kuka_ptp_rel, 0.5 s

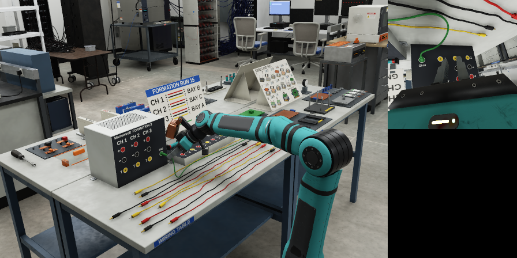R joints 19 -14 114 41 48 -61, 639 -90 124, 69 27 -67, -37 93 -1, 20. Camera -305 1071 795, 54 -77 -35, -83 -56 -5

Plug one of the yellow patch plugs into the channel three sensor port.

PTP_REL {A1 -0.73, A2 2.46, A3 -0.93, A4 5.43, A5 24.59, A6 -27.55}
